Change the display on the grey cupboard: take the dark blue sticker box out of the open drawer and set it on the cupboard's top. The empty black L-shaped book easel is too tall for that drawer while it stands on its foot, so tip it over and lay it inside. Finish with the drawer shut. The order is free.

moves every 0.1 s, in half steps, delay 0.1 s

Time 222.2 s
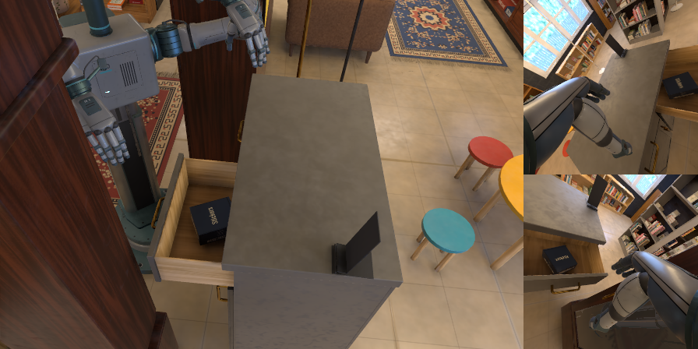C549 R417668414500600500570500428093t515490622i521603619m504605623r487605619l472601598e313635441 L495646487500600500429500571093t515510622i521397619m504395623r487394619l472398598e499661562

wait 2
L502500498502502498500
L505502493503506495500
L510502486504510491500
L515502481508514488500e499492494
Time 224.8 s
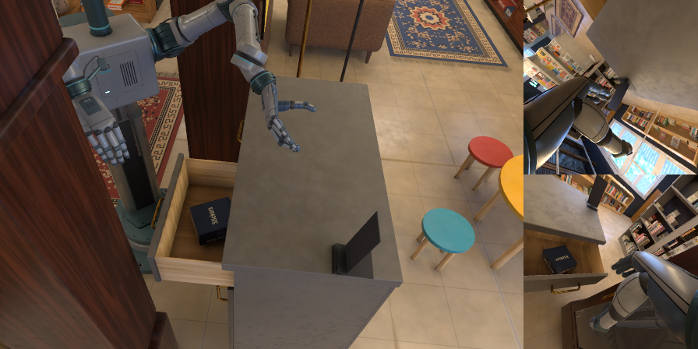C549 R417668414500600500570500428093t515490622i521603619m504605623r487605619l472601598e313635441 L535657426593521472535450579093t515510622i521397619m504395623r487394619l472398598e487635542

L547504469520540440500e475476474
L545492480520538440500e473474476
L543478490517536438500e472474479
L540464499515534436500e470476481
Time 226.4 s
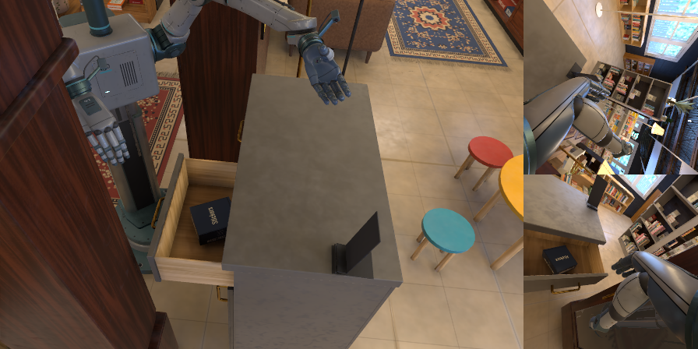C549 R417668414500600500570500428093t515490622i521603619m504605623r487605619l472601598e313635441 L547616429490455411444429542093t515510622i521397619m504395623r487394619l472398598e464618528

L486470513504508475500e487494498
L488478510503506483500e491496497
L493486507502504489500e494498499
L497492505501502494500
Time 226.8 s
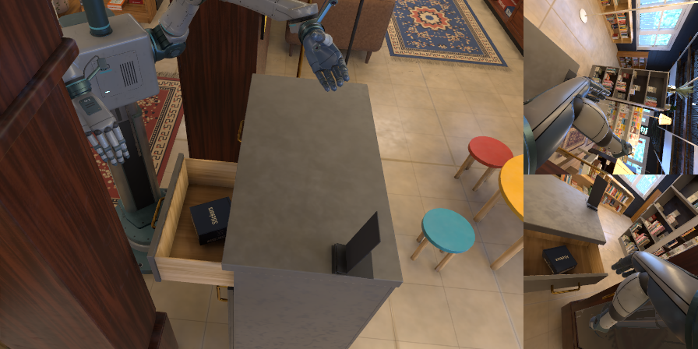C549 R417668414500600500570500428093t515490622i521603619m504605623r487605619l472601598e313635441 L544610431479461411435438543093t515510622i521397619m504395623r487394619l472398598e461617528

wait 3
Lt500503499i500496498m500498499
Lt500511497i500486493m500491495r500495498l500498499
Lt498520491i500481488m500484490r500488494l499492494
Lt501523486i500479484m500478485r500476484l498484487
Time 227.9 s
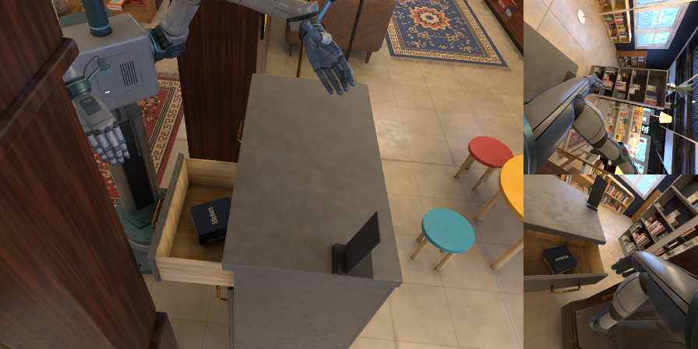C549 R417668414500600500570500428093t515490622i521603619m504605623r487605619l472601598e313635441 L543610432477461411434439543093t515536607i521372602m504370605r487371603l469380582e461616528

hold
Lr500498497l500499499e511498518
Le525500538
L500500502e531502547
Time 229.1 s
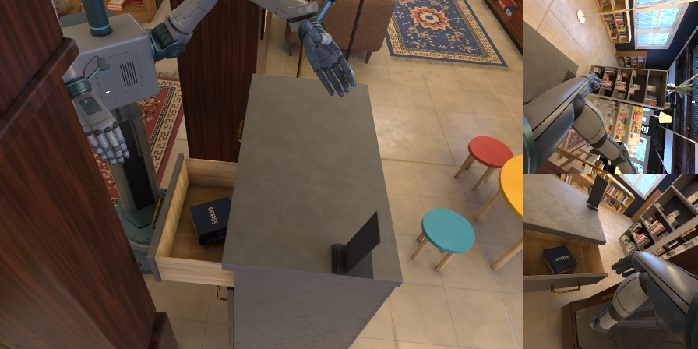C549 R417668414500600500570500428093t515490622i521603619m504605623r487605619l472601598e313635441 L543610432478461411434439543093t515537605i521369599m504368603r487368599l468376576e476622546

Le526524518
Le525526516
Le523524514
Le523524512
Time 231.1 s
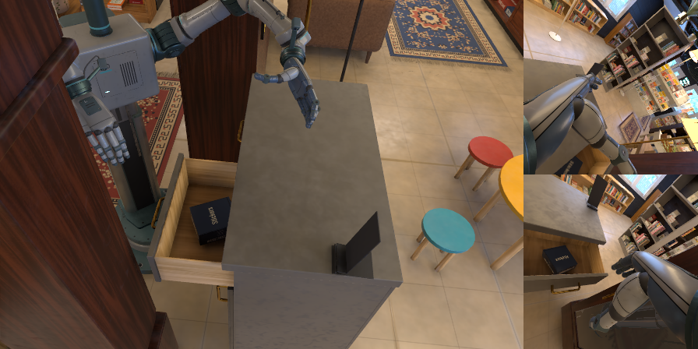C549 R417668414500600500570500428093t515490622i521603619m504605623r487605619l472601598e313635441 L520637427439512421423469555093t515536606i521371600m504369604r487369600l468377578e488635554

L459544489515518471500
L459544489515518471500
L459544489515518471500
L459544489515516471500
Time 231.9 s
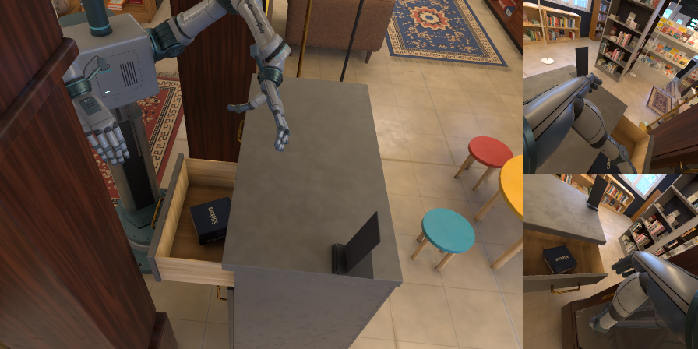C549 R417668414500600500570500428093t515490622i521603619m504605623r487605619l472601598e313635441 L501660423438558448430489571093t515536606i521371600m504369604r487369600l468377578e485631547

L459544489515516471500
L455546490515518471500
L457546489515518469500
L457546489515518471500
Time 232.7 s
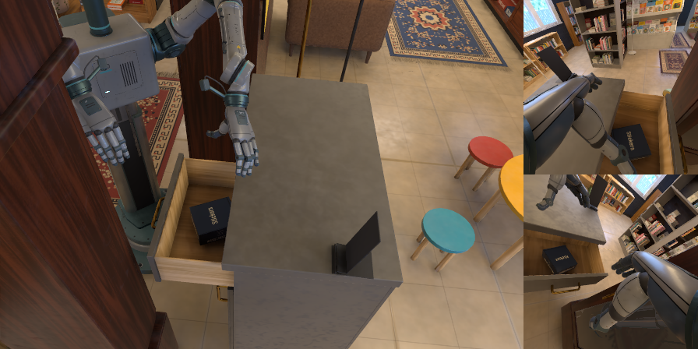C549 R417668414500600500570500428093t515490622i521603619m504605623r487605619l472601598e313635441 L483681419462590478448499586093t515536606i521371600m504369604r487369600l468377578e475624535

L455548490515516471500
L457546489515516471500
L455546490513518471500
L455550490513518471500
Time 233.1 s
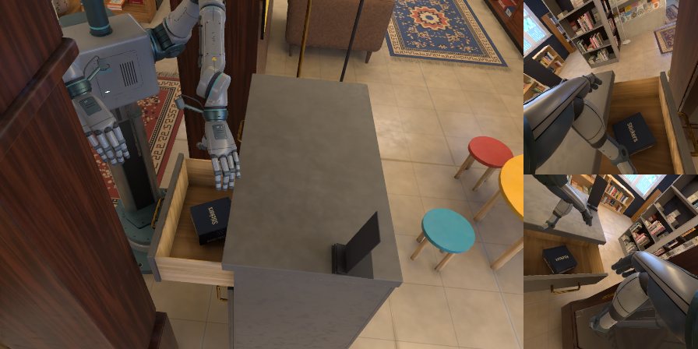C549 R417668414500600500570500428093t515490622i521603619m504605623r487605619l472601598e313635441 L475691417481598493460499591093t515536606i521371600m504369604r487369600l468377578e466620526

L460554491513516473500
L468562493511514480500e464506460
L475574496507514484500e477514461
L486582499503510491500
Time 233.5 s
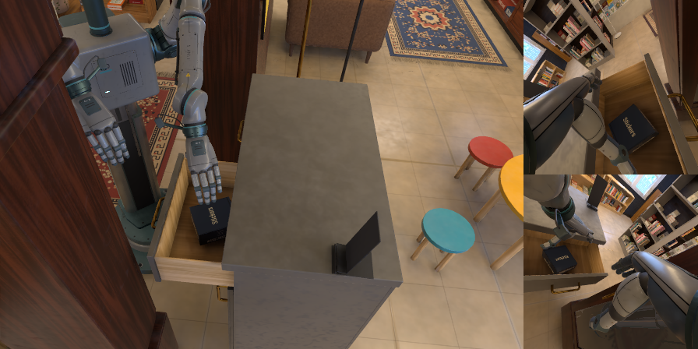C549 R416668414500600500570500428093t515490622i521603619m504605623r487605619l472601598e313635441 L466704416500600503471497596093t515536606i521371600m504369604r487369600l468377578e456620517

L494586499502506498500
L500580500500500500500
L504568499498494500500
L504548499498492502500
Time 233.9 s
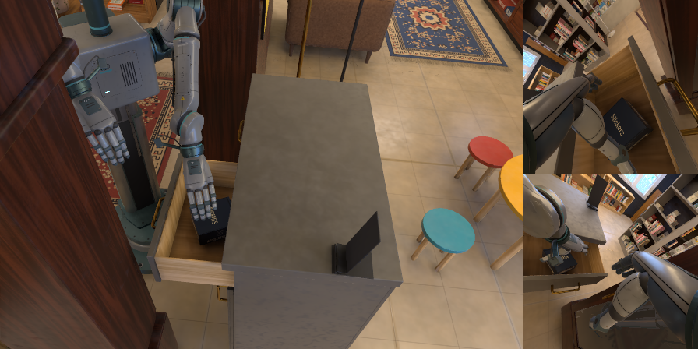C549 R417668414500600500570500428093t515490622i521603619m504605623r487605619l472601598e313635441 L465719415504600505476496597093t515536606i521371600m504369604r487369600l468377578e453624508

L502530502498494502500
L502512502
hold
L502500500
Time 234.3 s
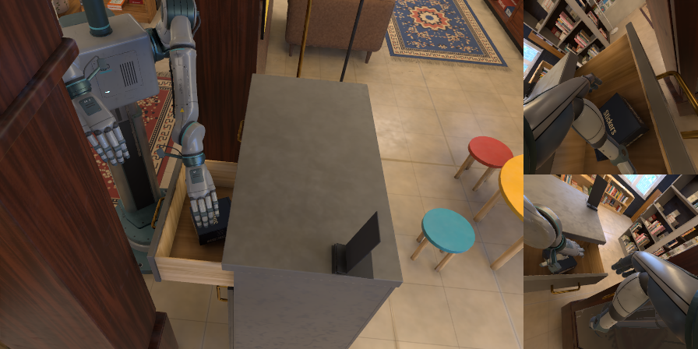C549 R417668414500600500570500428093t515490622i521603619m504605623r487605619l472601598e313635441 L465729415503600504471497596093t515536606i521371600m504369604r487369600l468377578e450627504

hold
L500502500
L504512499500496500500
L508526499500492502500
L511538496500490502500
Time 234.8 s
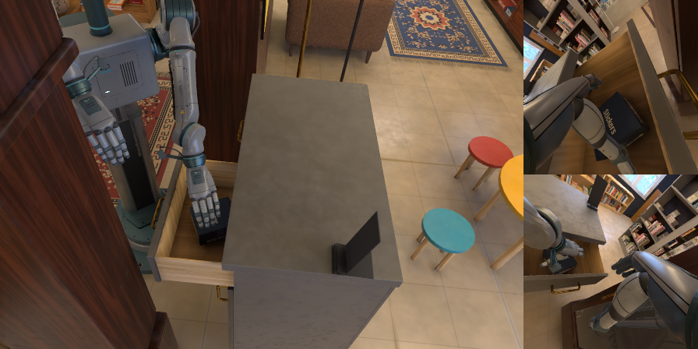C549 R417668414500600500570500428093t515490622i521603619m504605623r487605619l472601598e313635441 L466730415503600504469497595093t515536606i521371600m504369604r487369600l468377578e449627504

L515544495500492502500
L516546497
L518542499498498500500
L520534500
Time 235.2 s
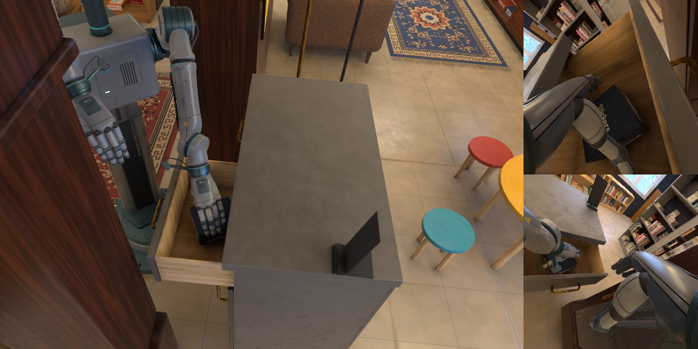C549 R417668414500600500570500428093t515490622i521603619m504605623r487605619l472601598e313635441 L469740415501600505465496594093t515536606i521371600m504369604r487369600l468377578e448632499

L520526500
L518518499
L516512497
hold
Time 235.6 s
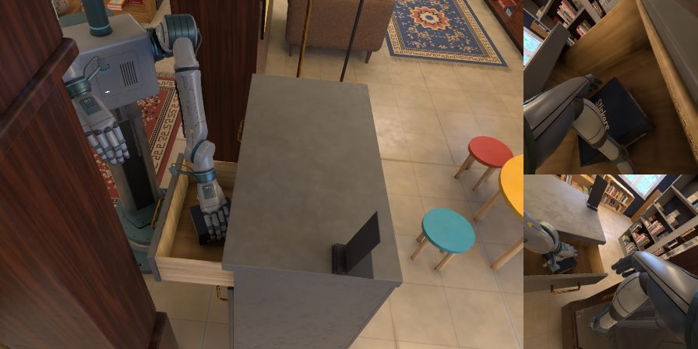C549 R417668414500600500570500428093t515490622i521603619m504605623r487605619l472601598e313635441 L473745414501600504465497594093t515536606i521371600m504369604r487369600l468377578e450637496

L502502502
hold
hold
Lt500496503i500505505m500505505r500504504l501502504
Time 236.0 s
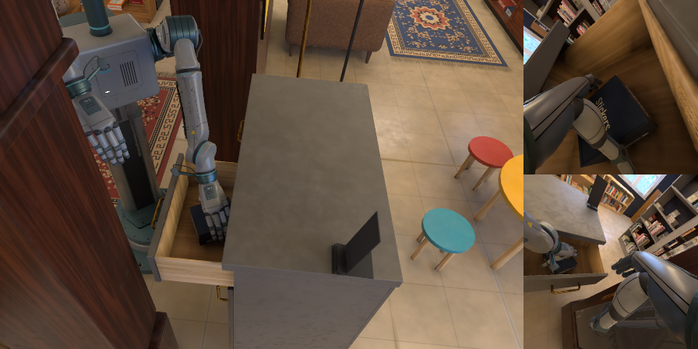C549 R417668414500600500570500428093t515490622i521603619m504605623r487605619l472601598e313635441 L474745414501600504465497594093t515536606i521371600m504369604r487369600l468377578e451637496

hold
Li500505505m500505505r500505504
Lt500495503i500506505m500506505r500505504l501503504
Li500506505m500506504r500505504l501504505
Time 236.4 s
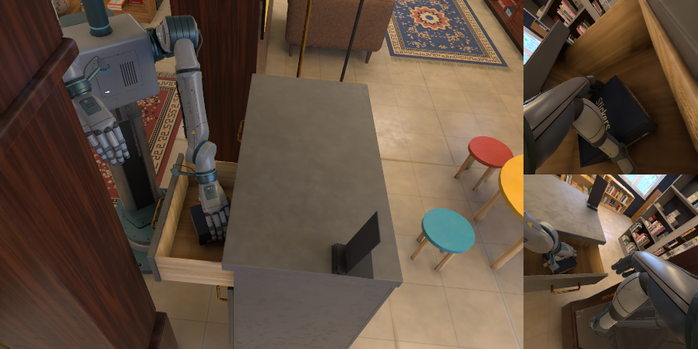C549 R417668414500600500570500428093t515490622i521603619m504605623r487605619l472601598e313635441 L474746414501600504465497594093t515533608i521376605m504374609r487373604l469379581e451637496

Lt500496503i500506505m500506505l501504505
Lt500499502i500506504m500505504r500504503l501505505
Lt500502499i500503502m500505504r500504503l501505505
Lt500502498i500501500m500506504r500504503
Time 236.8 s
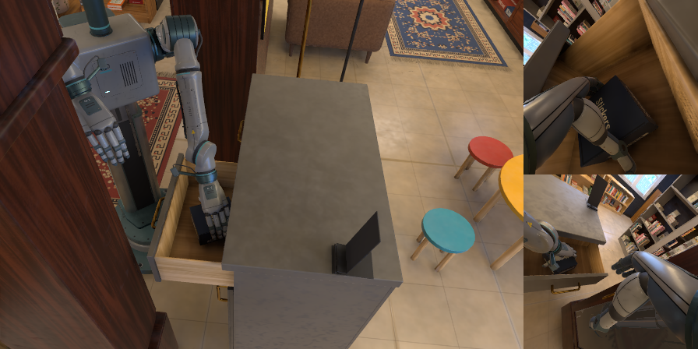C549 R417668414500600500570500428093t515490622i521603619m504605623r487605619l472601598e313635441 L474745414501600504465497594093t515530611i521382610m504381615r487378608l471385587e451637496

Lm500506504r500503503l501503503
Lm500506504r500503503l500504504
L500500500m500506503r500504503l500505504
Lt500490506i500507503m500504500r500507505l500505504
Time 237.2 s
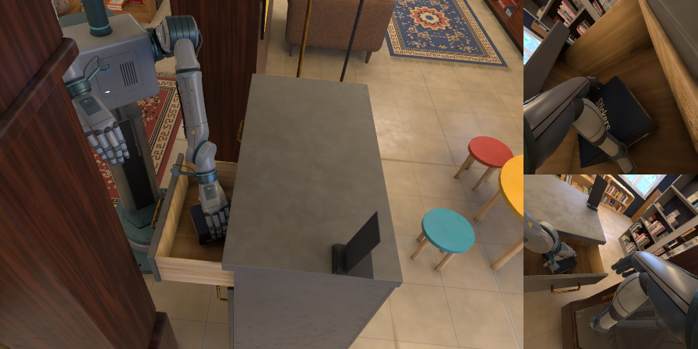C549 R417668414500600500570500428093t515490622i521603619m504605623r487605619l472601598e313635441 L474745414501600504465497594093t515532609i521382610m504387619r488382612l472389591e451637496

Lt501476513i500514506m500508501
Lt502464515i499520506m500512501r500507503
Lt501467512i499516505m500512502r500512505
Lt500469508i500519506m500515503r501513505l500503502
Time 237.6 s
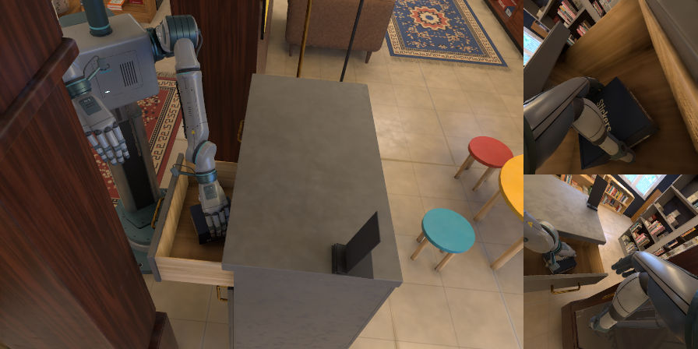C549 R417668414500600500570500428093t515490622i521603619m504605623r487605619l472601598e313635441 L474745414501600504465497594093t516517619i521390613m504392620r487387615l472393595e451637496

Lt500471507i500519506m500516503r501509503l500505503
Lt499470505i500520506m501517503l500505503
Lt498470505m501516503r500507503
L496502503502504498500t497470505i500520505r500505502
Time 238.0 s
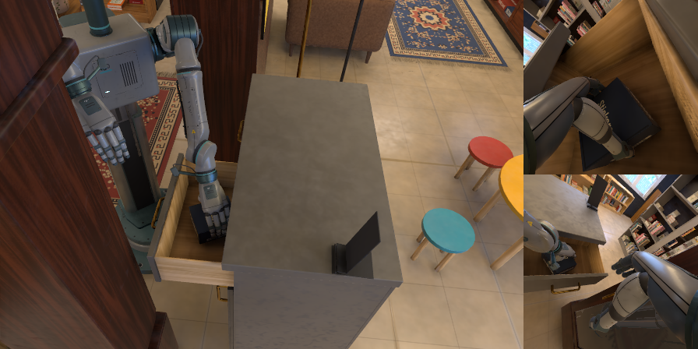C549 R417668414500600500570500428093t515490622i521603619m504605623r487605619l472601598e313635441 L474745414501600503465497594093t517514620i521393615m504396621r488392617l472398598e451637496

L492498503503510495500
L489490504503518495500t496471505i500518505r501506502l500499500
L489484504503526495500
L489478504502532498500
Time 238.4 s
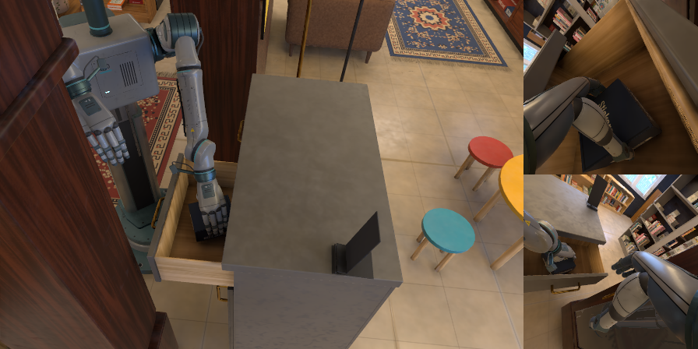C549 R417668414500600500570500428093t515490622i521603619m504605623r487605619l472601598e313635441 L473744415504600504474497597093t515516620i521394616m504398623r488393618l472398598e452636497

L491474504502536500500t497470505r500503502l500502501
L491470504500536502500r500505502
L492464503500534502500
L491452504500524498500t497471505r500509503l500499500e554510543
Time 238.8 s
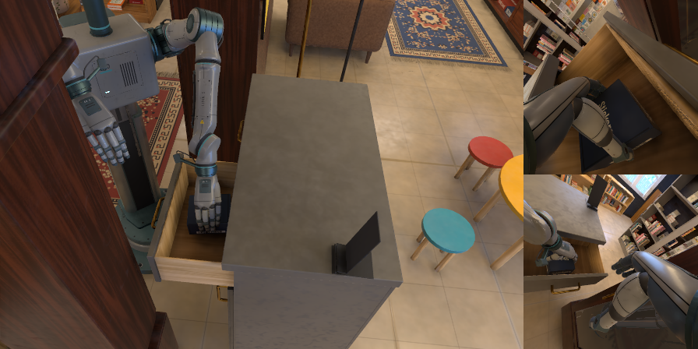C549 R417668414500600500570500428093t515490622i521603619m504605623r487605619l472601598e313635441 L470738416506600503500497600093t515517620i522395617m504398623r488392618l472399599e467637506

L490436502499516496500e527490536
L486420500501508494500e499470529
L486414500501502492500t498471505l500501501e484460525
L488406500
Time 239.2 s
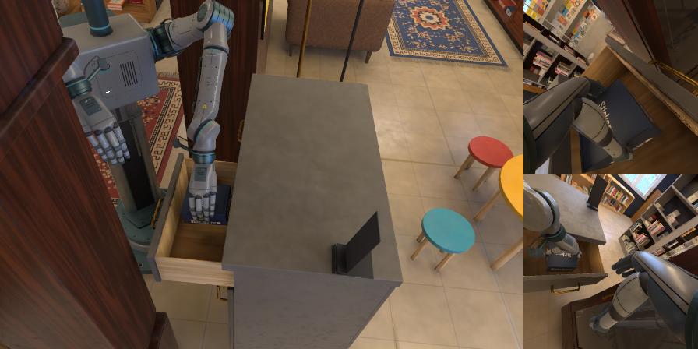C549 R417668414500600500570500428093t515490622i521603619m504605623r487605619l472601598e313635441 L468724416510599503510496599093t515517620i521395617m504398623r488393619l472398598e473635514

L490402500500498502500
L494396499501498508500m500514501l500502501
L496398501502498512500
L508410501500494514500
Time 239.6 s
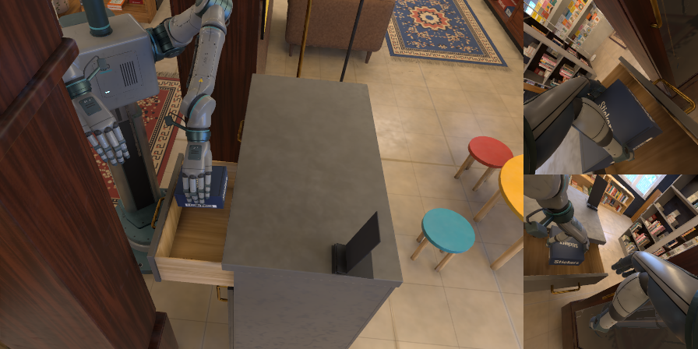C549 R417668414500600500570500428093t515490622i521603619m504605623r487605619l472601598e313635441 L466702416508600503509496599093t516517620i521395617m504398623r488393619l472400599e472629520

L522426500500488512500l500499500
L547456504501478508500
L570478504501470504500e506500509
L584494505500468500500
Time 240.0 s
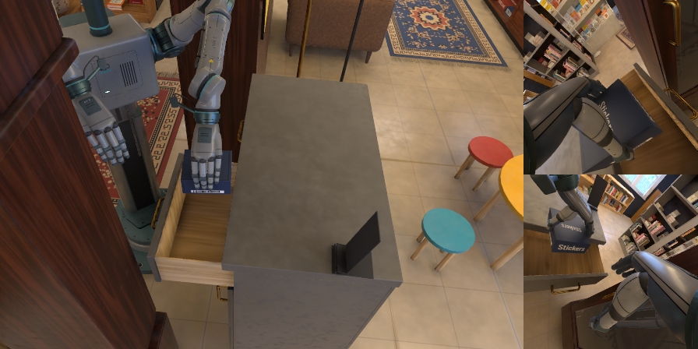C549 R416668414500600500570500428093t515490622i521603619m504605623r487605619l472601598e313635441 L473689417500600504497496600093t516517620i521395617m504398623r488393619l472399599e473627524

L590502506500466498500l500501501
L590504506500464498500
L591502508502464498500
L591502508502466498500i500517503m501515501
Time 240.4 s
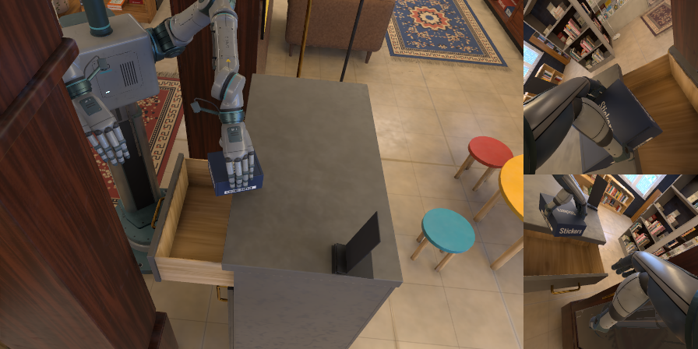C549 R417668414500600500570500428093t515490622i521603619m504605623r487605619l472601598e313635441 L490690418499600504475496597093t516517620i521395617m504398623r488393619l472400599e474627525

L589504507499466496500
L587504507499466496500
L576502507502470498500
L558500504502478498500
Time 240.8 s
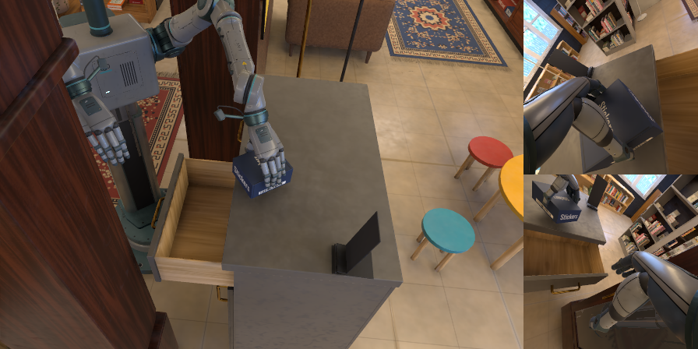C549 R417668414500600500570500428093t515490622i521603619m504605623r487605619l472601598e313635441 L512691420499600504449496586093t516517620i521395617m504398623r488394619l472400599e473629521

L537500502500484498500r501508502l500502501
L516498501
hold
Lt496471505l500503501
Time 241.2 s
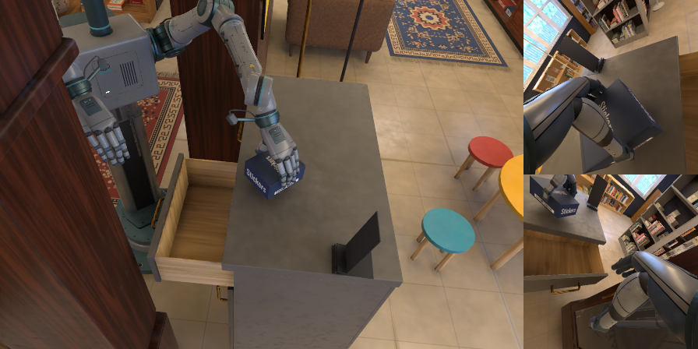C549 R417668414500600500570500428093t515490622i521603619m504605623r487605619l472601598e313635441 L519691420499600504441496580093t516517620i521396617m504398623r488394619l472401600e473631518

hold
L500500500r501505502
L500506500500500498500l500501500
L498512500
L498520500498500498500e507504505
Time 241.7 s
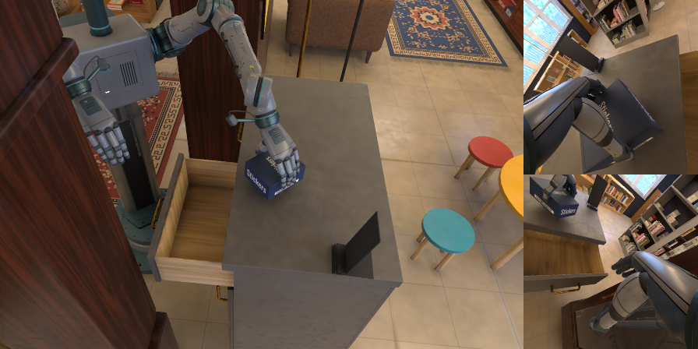C549 R417668414500600500570500428093t515490622i521603619m504605623r487605619l472601598e313635441 L519692420500600504441497580093t516517620i521396617m504399623r488394619l472401599e473631518

L498528502498500498500i500515503r501507502l500502501
L500528502498500498500
L500524502
L498516500r500506502l500503502
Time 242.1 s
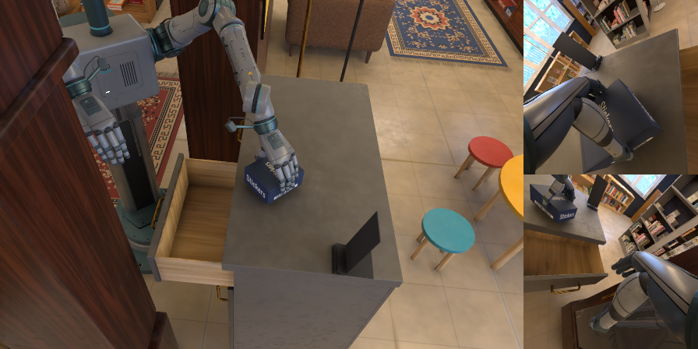C549 R417668414500600500570500428093t515490622i521603619m504605623r487605619l472601598e313635441 L519698420501600502441499580093t516517620i522396617m505399623r488394619l472401599e474632519

L500508500r500507502
L500502500
Lr501505502l500504502
Lr501506502
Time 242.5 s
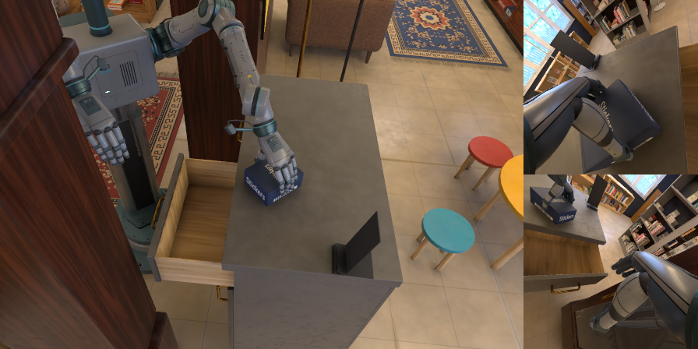C549 R417668414500600500570500428093t515490622i521603619m504605623r487605619l472601598e313635441 L519700420502600502441499580093t516517620i522395617m504399623r488394619l472401600e474632518

hold
L500502500t501475506i500511503m500511502r500505502l500503501
Lt498493502i500504501m500504500r500501500l500501500
Lt500501499i500499499m500499500r500499499l500499499
Lt499503498i500497498m500497500r500497498l500496498
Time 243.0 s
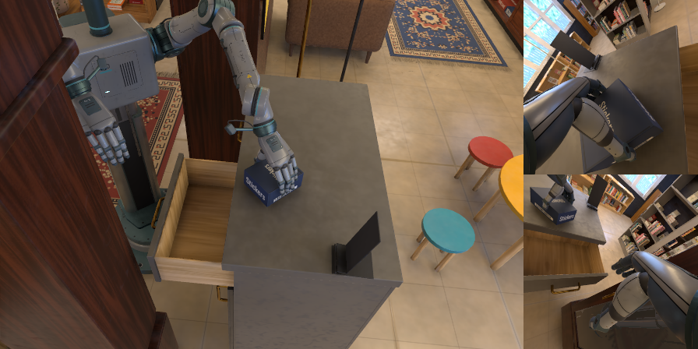C549 R417668414500600500570500428093t515490622i521603619m504605623r487605619l472601598e313635441 L519700420502600502441499581093t518518620i522394616m504397623r488393618l472401599e474632518

Lt500505497i500496497m500496499r500496498l500496498
Lt502511493i500484489m500478486r500480487l499486490
Lt499514486i500478483m500476483r500481486l498484487
Lt497510485i500482487m500482486r500486489
